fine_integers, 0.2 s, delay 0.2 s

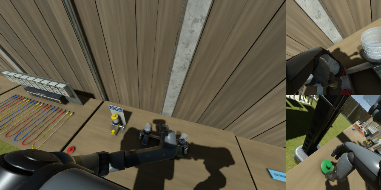R 162 -324 53, 1 0 -100, -20 98 0, 55, tips 17 11 124, 27 82 125, 6 82 125, -16 83 121. L 474 -36 114, -1 0 -100, -97 -23 1, 66, tips 17 -5 123, 27 -87 125, 6 -88 125, -16 -88 121. Base. Camera 129 25 813, 70 21 -68, 29 -96 0
16224,-32409,5270,-3177,31163,21,5509,1655,1071,12357,2679,8233,12456,560,8225,12479,-1577,8251,12112,47425,-3576,11364,24616,-19393,-132,6632,1679,-515,12347,2727,-8750,12478,560,-8844,12500,-1625,-8771,12096,0,0,0

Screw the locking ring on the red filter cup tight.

16229,-32462,5268,-3177,31164,29,5471,1665,1070,12358,2628,8197,12456,560,8220,12484,-1588,8269,12115,47436,-3733,11296,24168,-19968,-161,5015,1684,-1816,12304,2692,-7981,12434,560,-8328,12400,-1573,-8051,12096,0,1,-2
